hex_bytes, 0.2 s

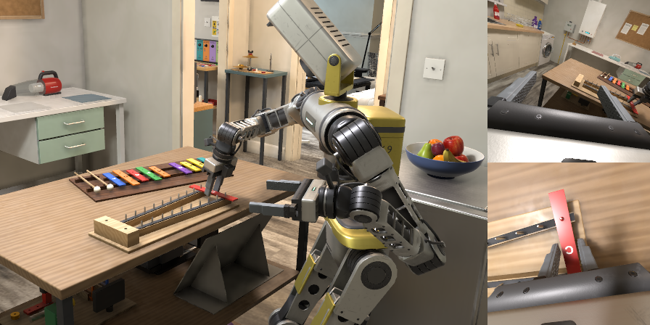R -79 607 1683, -24 95 19, 62 0 79, 32. L 57 401 1087, -94 7 33, 32 -8 94, 110. Base. Camera 1492, 1 29 96, 100 -4 0

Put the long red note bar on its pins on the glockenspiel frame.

800800800800800800A54800800800800800800000800800800
